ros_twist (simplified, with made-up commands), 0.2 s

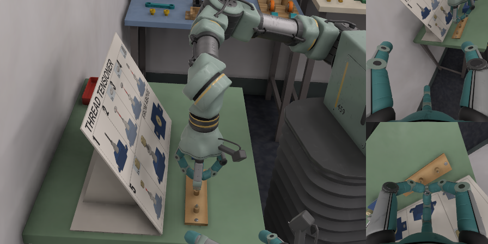R 480 79 68, 0 0 -100, 97 24 0, 10, tips 0 -13 132, 11 6 132, -11 6 132. L 514 415 207, 45 -77 -44, -85 -52 4, 142, tips 0 82 147, 71 -41 147, -71 -41 147. Base. Camera 679 816 742, -17 -81 -56, -98 17 5

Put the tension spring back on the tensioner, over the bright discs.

right_twist: {linear: {x: -0.037, y: -0.196, z: 0.056}, angular: {x: -0.01, y: 0.00, z: -0.71}}
right_gripper: {position: 0.000}
right_thumb: {thumb_x: 0.000, thumb_y: 0.000, thumb_z: 0.000}
right_index: {index_x: 0.000, index_y: 0.000, index_z: 0.000}
right_middle: {middle_x: 0.000, middle_y: 0.000, middle_z: 0.000}
left_twist: {linear: {x: 0.000, y: 0.000, z: 0.000}, angular: {x: 0.00, y: 0.00, z: 0.00}}
left_gripper: {position: 0.142}
left_thumb: {thumb_x: 0.000, thumb_y: 0.000, thumb_z: 0.000}
left_index: {index_x: 0.000, index_y: 0.000, index_z: 0.000}
left_middle: {middle_x: 0.000, middle_y: 0.000, middle_z: 0.000}
cmd_vel: {linear: {x: 0.000, y: 0.000}, angular: {z: 0.00}}
